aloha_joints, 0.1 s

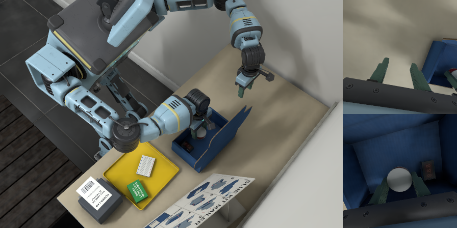R joints 114 8 -95 83 -103 83 -96, 539 19 51, 17 -2 -99, -12 -99 0, 51. L joints 136 38 -110 84 101 -79 37, 601 251 151, 9 0 -100, -10 -99 -1, 50. Torso joints 386. Base. Camera 822 -627 1330, -29 43 -86, 80 60 3
[2.367, 0.668, -1.915, 1.463, 1.762, -1.380, 0.646, 0.46, 1.996, 0.131, -1.657, 1.453, -1.804, 1.447, -1.677, 0.47, 0.386, 0.000, 0.000, 0.000]

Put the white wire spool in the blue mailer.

[2.368, 0.668, -1.915, 1.464, 1.762, -1.380, 0.646, 0.46, 1.952, 0.128, -1.687, 1.437, -1.845, 1.401, -1.675, 0.44, 0.386, 0.000, 0.000, 0.000]
